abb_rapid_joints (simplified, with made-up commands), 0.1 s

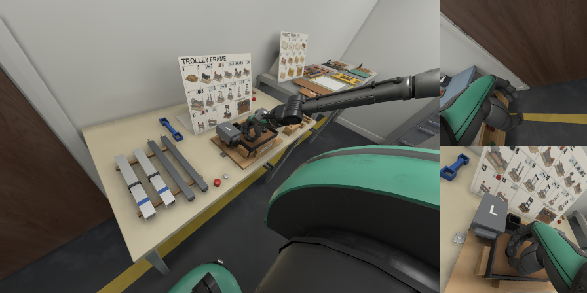R joints 38 130 -56 127 68 -19 57, 390 -494 826, 0 0 -100, 95 -31 0, 15, tips 9 33 123, 25 63 125, 6 64 125, -10 43 56, -22 42 51. L joints -34 61 72 127 65 -86 33, 391 497 929, 0 0 -100, -90 -44 0, 31, tips 15 -24 125, 24 -70 125, 6 -70 125, -10 -40 66, -21 -39 60. Torso joints 156. Base. Head -42 34. Camera 170 -60 1199, 46 -55 -69, -65 -74 16
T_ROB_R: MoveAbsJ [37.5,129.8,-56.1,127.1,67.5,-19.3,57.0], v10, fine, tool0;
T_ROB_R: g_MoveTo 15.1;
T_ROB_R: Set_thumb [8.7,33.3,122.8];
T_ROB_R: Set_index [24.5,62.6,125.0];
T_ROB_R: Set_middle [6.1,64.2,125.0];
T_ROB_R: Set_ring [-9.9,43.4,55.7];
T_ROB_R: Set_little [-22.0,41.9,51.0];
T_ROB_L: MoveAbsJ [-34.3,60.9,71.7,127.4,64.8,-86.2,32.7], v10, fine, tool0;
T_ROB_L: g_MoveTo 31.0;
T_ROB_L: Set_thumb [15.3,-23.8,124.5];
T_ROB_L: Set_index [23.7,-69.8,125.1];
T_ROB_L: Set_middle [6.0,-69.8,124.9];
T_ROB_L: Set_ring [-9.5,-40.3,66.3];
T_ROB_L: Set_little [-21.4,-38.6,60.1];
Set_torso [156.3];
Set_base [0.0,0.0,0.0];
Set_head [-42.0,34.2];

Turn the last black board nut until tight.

T_ROB_R: MoveAbsJ [37.7,129.9,-56.1,127.3,67.5,-19.9,57.5], v10, fine, tool0;
T_ROB_R: g_MoveTo 0.5;
T_ROB_R: Set_thumb [19.1,46.4,118.4];
T_ROB_R: Set_index [22.7,56.1,122.7];
T_ROB_R: Set_middle [5.9,57.1,121.9];
T_ROB_R: Set_ring [-10.4,43.0,55.8];
T_ROB_R: Set_little [-21.3,41.1,51.3];
T_ROB_L: MoveAbsJ [-34.3,60.8,71.7,127.4,64.9,-86.1,32.6], v10, fine, tool0;
T_ROB_L: g_MoveTo 30.8;
T_ROB_L: Set_thumb [15.4,-23.5,124.6];
T_ROB_L: Set_index [23.7,-70.5,124.8];
T_ROB_L: Set_middle [6.4,-69.9,124.9];
T_ROB_L: Set_ring [-9.5,-40.3,66.5];
T_ROB_L: Set_little [-21.1,-38.6,59.8];
Set_base [0.0,0.1,0.0];
